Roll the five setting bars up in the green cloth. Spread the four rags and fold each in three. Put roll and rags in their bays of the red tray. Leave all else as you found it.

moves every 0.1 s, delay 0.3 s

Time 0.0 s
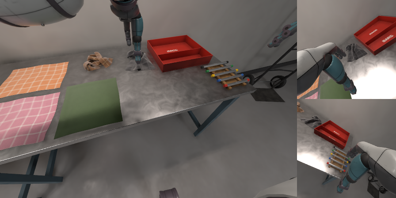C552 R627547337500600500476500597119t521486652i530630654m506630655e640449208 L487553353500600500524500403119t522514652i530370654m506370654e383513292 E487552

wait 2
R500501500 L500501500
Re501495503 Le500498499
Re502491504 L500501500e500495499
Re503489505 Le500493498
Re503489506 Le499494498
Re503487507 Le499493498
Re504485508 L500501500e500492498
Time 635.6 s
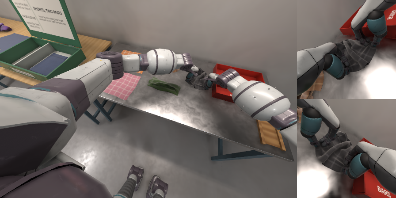C557 R615664383501600502534498594011t522545652i530575654m506577654e642590248 L584663403501600501424502436008t522453651i530426653m506424653e455587351 E524557

Lt500499500i500501500m500501500
R500502499 Lt501492498i500505499m500503499
Rt500502500 Lt501490497i500507498
Rt500507498i500495498m500497499 Lt501486495i500509497m500505498
R500501500t501508497i499494498 L500502500i500507498
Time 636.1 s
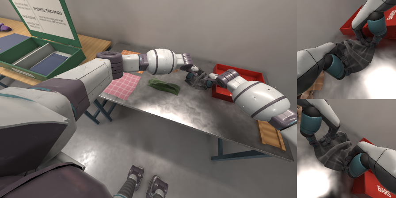C557 R615664382501600502534498594000t523551650i530570653m506574653e642590247 L584663403501600501424502436013t522456652i530423654m506423654e455587352 E524557

Rt502516494i499488496m500494499 L499501499t502483493i500512496m500506498
R500501499m500495499 Lt502480492i499514495m500505498
Rt503518492i500486494m500495498 L499502499t503479491i499515494m500506498
R499501499t503516493i500486494m500495498 Lt503478490
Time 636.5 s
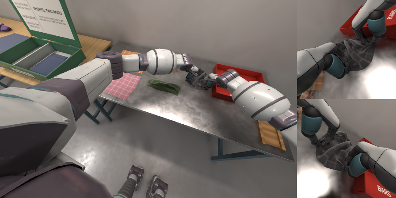C557 R615664382501600502534498594000t522553649i530569652m506571652e642590247 L584663402501600501424502436000t522448650i530429653m506428652e455587351 E524557

Rt503514494i500487495m500497499 Li500517493m500506498
Rt503512495i499488495 Lt503479491i500516494
Rt503511496i499488496m500499500 Lt503480491m501505498
Rt504516493i499484494m500497499 Lt503478491i499517494m501505498
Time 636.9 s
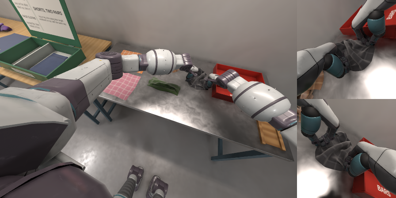C557 R615664382501600502534498594000t521558648i530568652m506567651e642590247 L583663402502600501424502436000t522446650i529428653m506430652e454587351 E524557

Rt504518492i499483493 Lt504478490m501506498
Ri499482493m501496499
Rt504518492 Lt504477490i498518493
Lm500507497
Rt505519491i499482492m500496498 Lt504476489
R500501500i499481492 L499501500i499519492
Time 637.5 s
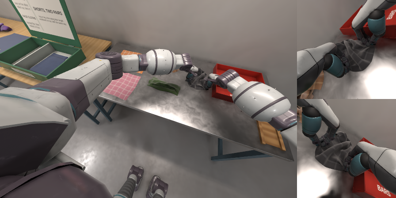C557 R615664382501600502534498594000t520558649i530568653m506565651e642590247 L583663402502600501424502436000t522446650i531429653m506431652e454587351 E524557

R500499500 L499498500
R500495501 L499495500
R500491501t505520491 L499491500
R499488501 L498489500
R499488500 L498488499
